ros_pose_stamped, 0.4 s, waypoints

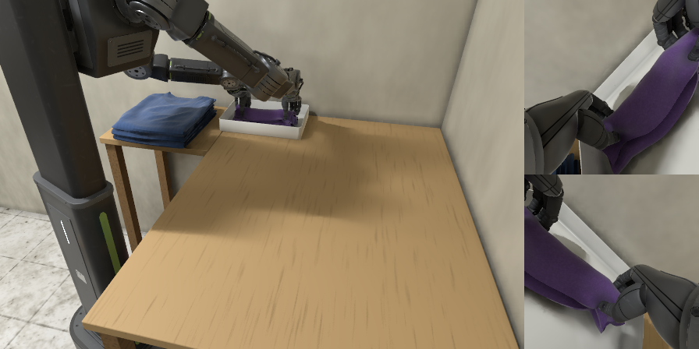R 636 -159 38, 1 1 -100, 90 43 2, 11, tips 18 30 103, 17 54 105, 3 53 104, -11 50 103, -23 51 92. L 571 -10 38, 1 1 -100, -95 -30 -2, 10, tips 7 -28 104, 18 -50 105, 4 -51 105, -10 -51 103, -23 -47 92. Base. Camera -457 -866 612, 67 51 -54, 60 -80 0
right_pose: {position: {x: 0.6364, y: -0.1591, z: 0.0383}, orientation: {x: 0.532, y: 0.847, z: 0.007, w: 0.003}}
right_gripper: {position: 0.0107}
right_thumb: {thumb_x: 0.0178, thumb_y: 0.0302, thumb_z: 0.1034}
right_index: {index_x: 0.0169, index_y: 0.0539, index_z: 0.1048}
right_middle: {middle_x: 0.0029, middle_y: 0.0531, middle_z: 0.1041}
right_ring: {ring_x: -0.0107, ring_y: 0.0502, ring_z: 0.1028}
right_little: {little_x: -0.0231, little_y: 0.0513, little_z: 0.0920}
left_pose: {position: {x: 0.5709, y: -0.0096, z: 0.0380}, orientation: {x: -0.807, y: 0.590, z: -0.003, w: 0.008}}
left_gripper: {position: 0.0105}
left_thumb: {thumb_x: 0.0069, thumb_y: -0.0277, thumb_z: 0.1041}
left_index: {index_x: 0.0182, index_y: -0.0501, index_z: 0.1051}
left_middle: {middle_x: 0.0035, middle_y: -0.0515, middle_z: 0.1053}
left_ring: {ring_x: -0.0104, ring_y: -0.0512, ring_z: 0.1027}
left_little: {little_x: -0.0231, little_y: -0.0469, little_z: 0.0922}
base: {forward: 0.0000, left: 0.0000, turn_left: 0.000}

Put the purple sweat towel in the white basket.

right_pose: {position: {x: 0.6417, y: -0.1584, z: 0.0321}, orientation: {x: 0.532, y: 0.847, z: 0.007, w: 0.004}}
right_gripper: {position: 0.0006}
right_thumb: {thumb_x: 0.0150, thumb_y: 0.0479, thumb_z: 0.0964}
right_index: {index_x: 0.0170, index_y: 0.0421, index_z: 0.1009}
right_middle: {middle_x: 0.0032, middle_y: 0.0491, middle_z: 0.1026}
right_ring: {ring_x: -0.0106, ring_y: 0.0492, ring_z: 0.1025}
left_pose: {position: {x: 0.5762, y: -0.0068, z: 0.0308}, orientation: {x: -0.808, y: 0.589, z: -0.003, w: 0.009}}
left_gripper: {position: 0.0000}
left_thumb: {thumb_x: 0.0145, thumb_y: -0.0516, thumb_z: 0.0950}
left_index: {index_x: 0.0169, index_y: -0.0397, index_z: 0.1010}
left_middle: {middle_x: 0.0037, middle_y: -0.0450, middle_z: 0.1031}
left_ring: {ring_x: -0.0101, ring_y: -0.0468, ring_z: 0.1012}
left_little: {little_x: -0.0229, little_y: -0.0471, little_z: 0.0921}
